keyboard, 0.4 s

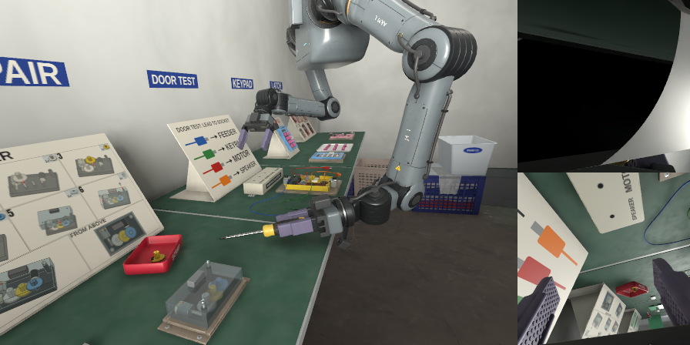R -35 160 994, -33 79 -52, 85 0 -53, 94. L 35 279 575, -99 16 -1, 1 0 -100, 36. Base. Camera 320, -2 25 97, 100 7 0

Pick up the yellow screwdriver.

L> a11 r61 s15 l14 x36
